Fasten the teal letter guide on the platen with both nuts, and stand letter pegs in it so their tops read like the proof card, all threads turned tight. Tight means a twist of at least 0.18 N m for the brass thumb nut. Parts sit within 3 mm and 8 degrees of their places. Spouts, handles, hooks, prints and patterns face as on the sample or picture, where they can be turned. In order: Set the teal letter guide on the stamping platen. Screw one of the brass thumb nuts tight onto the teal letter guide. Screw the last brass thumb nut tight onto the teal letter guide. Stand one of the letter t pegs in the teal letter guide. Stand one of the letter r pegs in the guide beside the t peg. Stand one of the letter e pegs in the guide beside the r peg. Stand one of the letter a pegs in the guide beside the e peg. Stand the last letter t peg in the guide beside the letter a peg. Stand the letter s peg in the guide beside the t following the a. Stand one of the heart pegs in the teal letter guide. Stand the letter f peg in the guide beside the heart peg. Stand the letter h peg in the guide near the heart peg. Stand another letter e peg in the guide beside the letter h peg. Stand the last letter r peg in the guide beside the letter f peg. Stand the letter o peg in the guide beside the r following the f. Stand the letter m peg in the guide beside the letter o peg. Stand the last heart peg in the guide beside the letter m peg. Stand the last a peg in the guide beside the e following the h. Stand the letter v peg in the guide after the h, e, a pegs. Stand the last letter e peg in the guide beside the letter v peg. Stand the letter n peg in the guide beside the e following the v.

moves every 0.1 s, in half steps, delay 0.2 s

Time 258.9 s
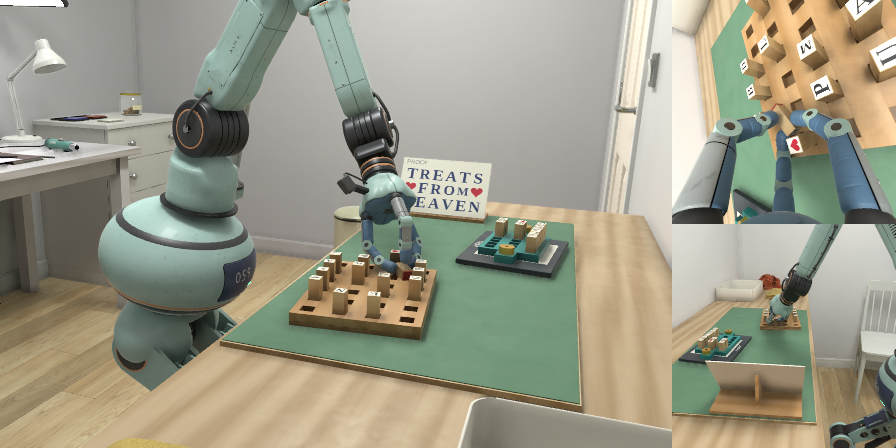C514 R529572489520569430481573566017t500484647i515509647m485508647e481457564

R500480500t500499501i498500500
R500468500m503500500
R502460500i497500499
R502460502m504499499
R504468506506502500500i496500499
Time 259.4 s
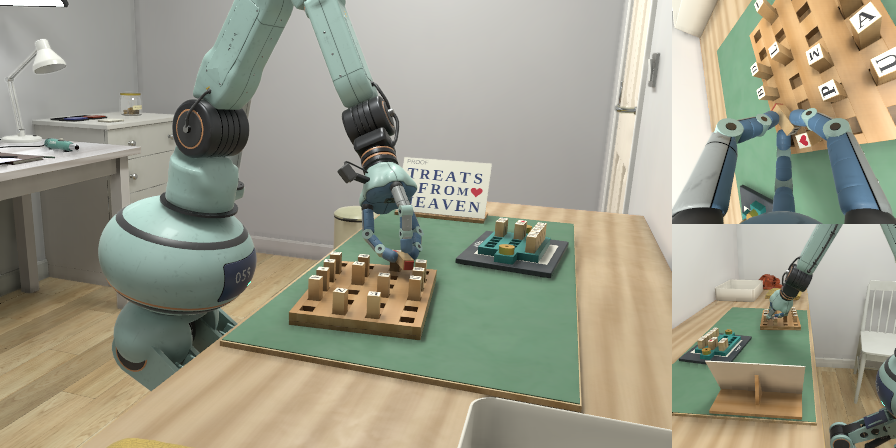C514 R529567489519569430481573566016t500485647i515508647m485508647e478454566

R510480514516506498500
R514488520520506498500i496500498m504499498
R516494526522506498500i495499498
R518496528524506498500
R518500532524506498500i495499498m505499498
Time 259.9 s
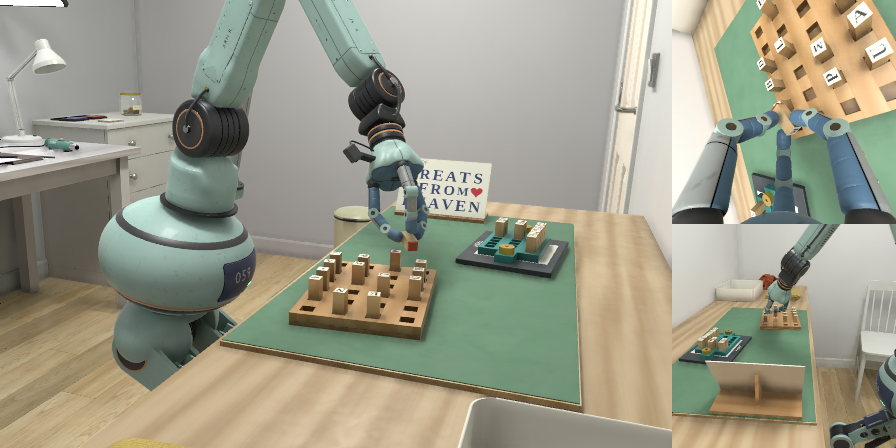C514 R530561492518575437484566574016t500485647i515508647m486508648e473451570

R520500538526508498500
R524500546530510498500
R526502552536510498500i494499498
R528502558540510498500
R530502560540510498500m506499498
